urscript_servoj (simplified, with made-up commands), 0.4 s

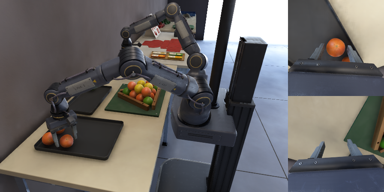R joints 12 33 12 84 -29 66 -18, 523 -280 111, 0 0 -100, -49 87 0, 68. L joints 21 51 1 56 -22 67 -50, 590 424 28, 0 0 -100, 61 79 0, 68. Torso joints 517. Base. Camera 116 1043 628, 19 -86 -48, -98 -22 1
right: servoj([0.2071, 0.5711, 0.2144, 1.4631, -0.5140, 1.1564, -0.3211])
right: rq_move(98)
left: servoj([0.3602, 0.8902, 0.0238, 0.9796, -0.3777, 1.1727, -0.8688])
left: rq_move(98)
set_torso([0.517])
set_base([0.000, 0.000, 0.0000])

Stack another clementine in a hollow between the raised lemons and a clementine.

left: servoj([0.3607, 0.8940, 0.0235, 0.9772, -0.3779, 1.1714, -0.8687])
left: rq_move(137)
set_base([0.000, 0.000, -0.0005])
